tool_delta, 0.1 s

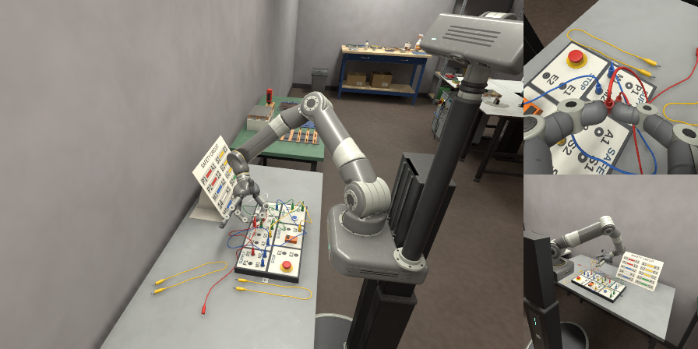R -13 824 1003, 26 65 -71, -94 0 -33, 4, tips 0 -16 159, 30 126 155, 0 11 162, -30 126 155. Base. Camera 1844, 1 51 86, 100 -2 0

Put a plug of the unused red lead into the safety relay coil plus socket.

R460486520500499499496t500513492i500500500m500479486r500501500
